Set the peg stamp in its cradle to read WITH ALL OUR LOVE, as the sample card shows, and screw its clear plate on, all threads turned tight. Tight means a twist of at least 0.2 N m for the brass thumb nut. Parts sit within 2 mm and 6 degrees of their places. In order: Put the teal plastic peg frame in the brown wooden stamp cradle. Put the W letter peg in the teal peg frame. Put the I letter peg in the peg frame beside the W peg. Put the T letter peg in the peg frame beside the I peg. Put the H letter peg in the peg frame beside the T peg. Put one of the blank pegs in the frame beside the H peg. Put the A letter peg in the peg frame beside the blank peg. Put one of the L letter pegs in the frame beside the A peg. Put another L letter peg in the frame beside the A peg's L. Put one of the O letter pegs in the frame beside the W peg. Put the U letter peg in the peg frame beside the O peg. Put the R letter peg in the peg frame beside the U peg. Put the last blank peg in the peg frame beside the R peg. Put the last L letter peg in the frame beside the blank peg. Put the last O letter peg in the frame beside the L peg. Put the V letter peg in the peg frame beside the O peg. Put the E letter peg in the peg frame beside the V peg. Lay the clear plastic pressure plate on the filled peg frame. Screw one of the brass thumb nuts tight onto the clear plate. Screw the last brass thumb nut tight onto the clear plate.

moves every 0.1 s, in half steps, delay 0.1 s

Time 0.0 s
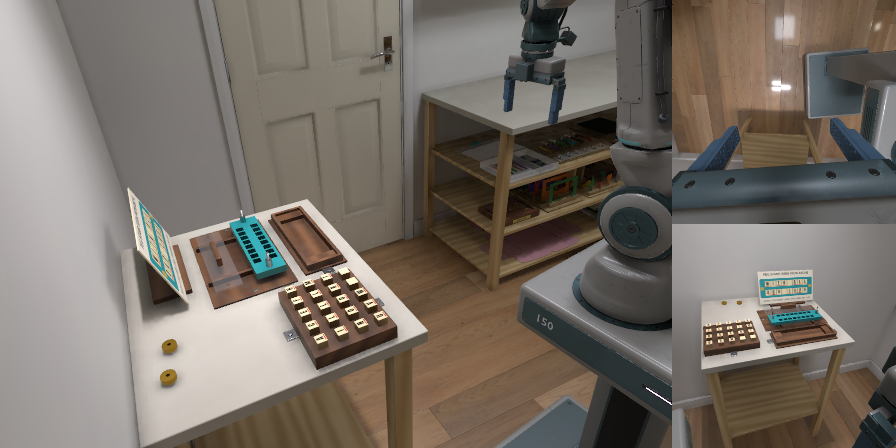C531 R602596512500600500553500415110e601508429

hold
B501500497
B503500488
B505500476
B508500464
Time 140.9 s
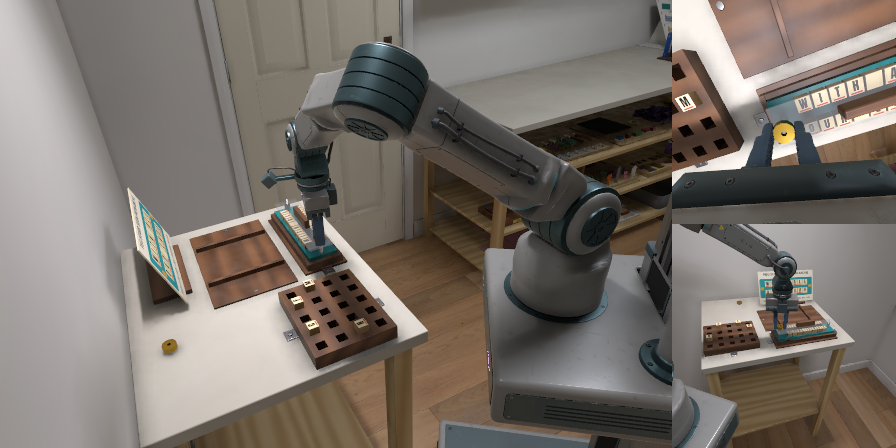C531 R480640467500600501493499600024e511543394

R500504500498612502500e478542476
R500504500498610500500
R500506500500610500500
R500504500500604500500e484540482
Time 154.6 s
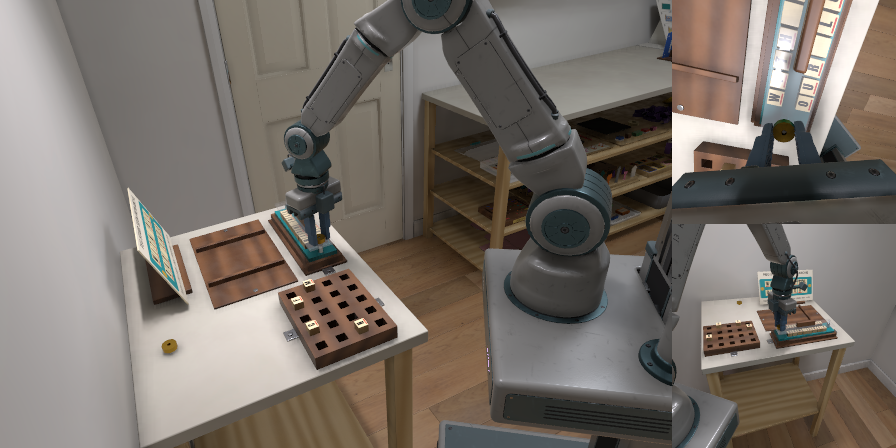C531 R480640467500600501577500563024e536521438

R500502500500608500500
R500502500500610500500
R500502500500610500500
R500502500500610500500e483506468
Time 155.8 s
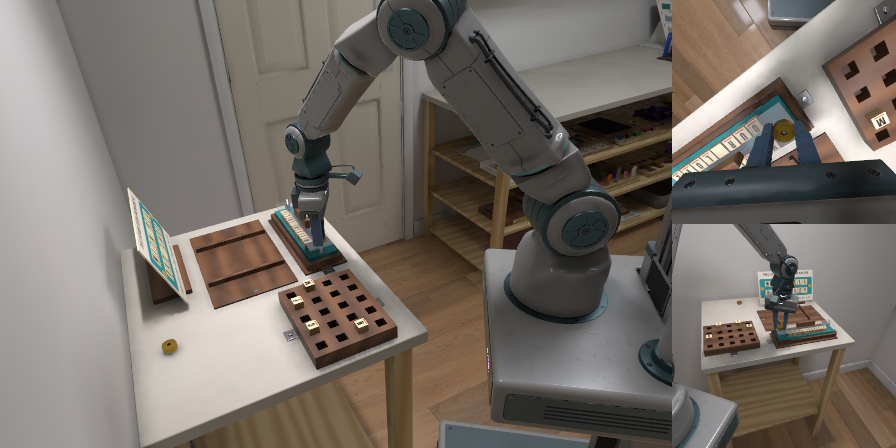C531 R480640467499600501480500402024e527524419

R500502500498610500500
R500502500498610500500
R500502500498610500500
R500502500500610500500e475522463
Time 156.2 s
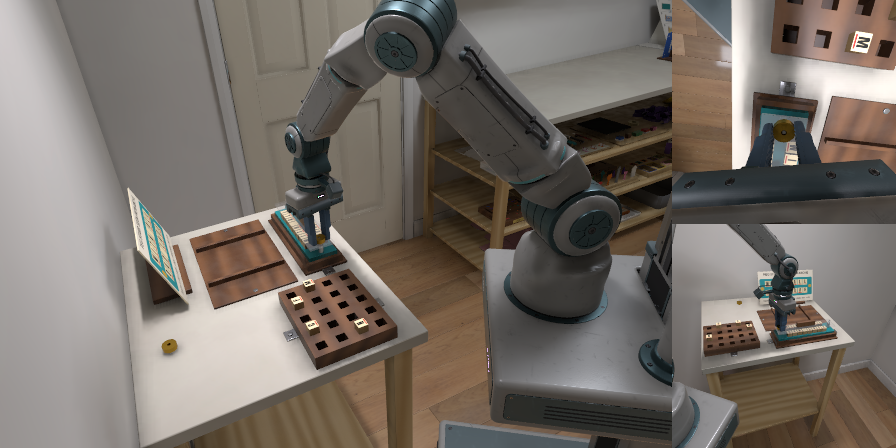C531 R480640467500600500415500448024e522528412

R500502500500610500500
R500502500500610500500
R500502500500610500500e477532462
R500502500500610500500
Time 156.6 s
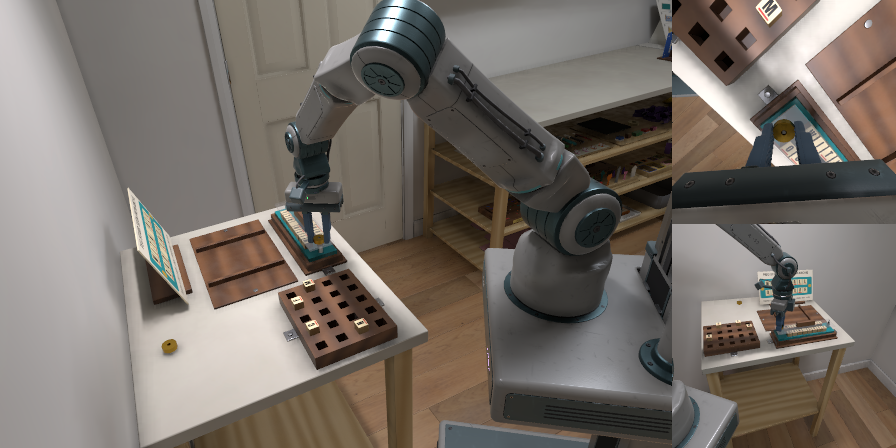C531 R480640467500600500404500528024e517533404

R500502500500610500500
R500502500500610502500e475536465
R500502500500612500500
R500502500500612500500
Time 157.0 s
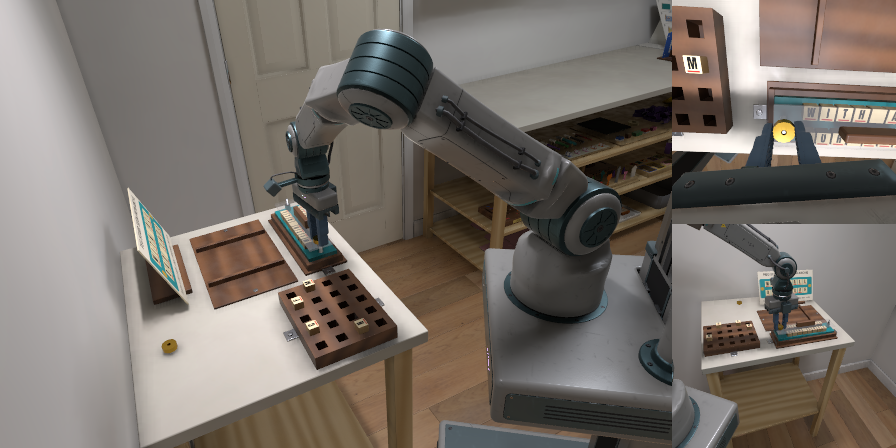C531 R480640467499600500456499590024e512540396

R500502502500610500500
R500502502498610500500e477542474
R500502502498610500500
R500502500500610500500
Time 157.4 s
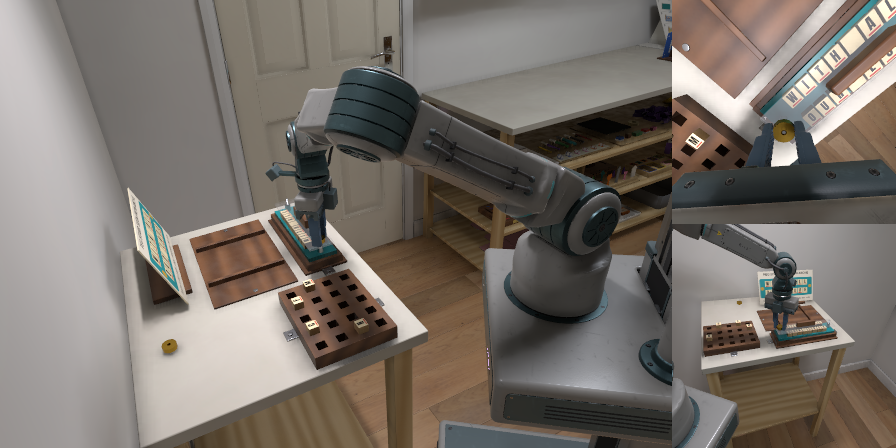C531 R480641467500600500537500593024e508548390

R500502502500610502500e484540480
R500502502500602502500
R500502502500564500500
R500502502500524500500
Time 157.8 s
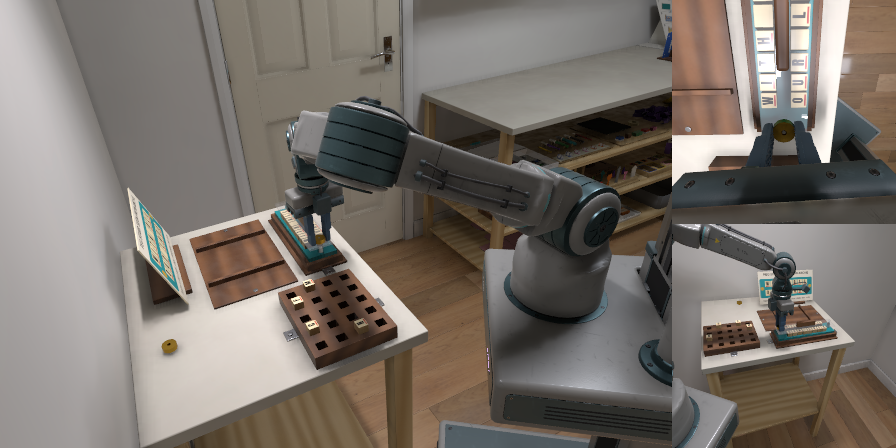C531 R480641467500600500591500542024e504556386

hold
hold
R500502502500500502511
hold
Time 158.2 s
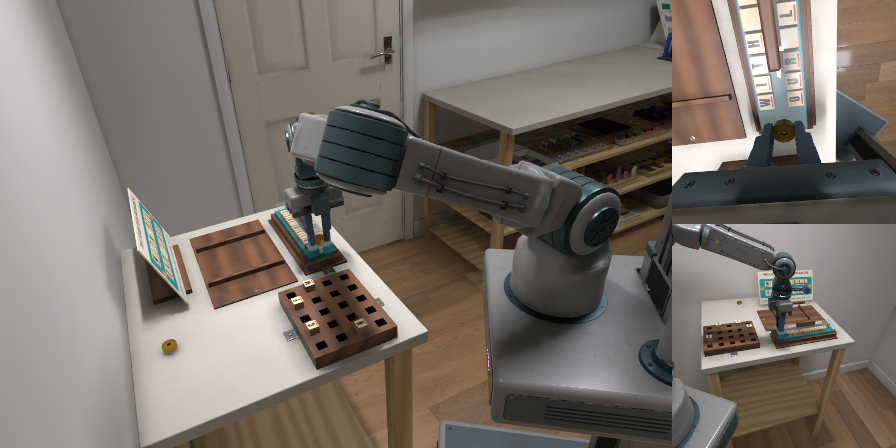C531 R480641467500600501593500538024e504557385

R500502500
hold
R500500500500492500500
R500500500500456500500
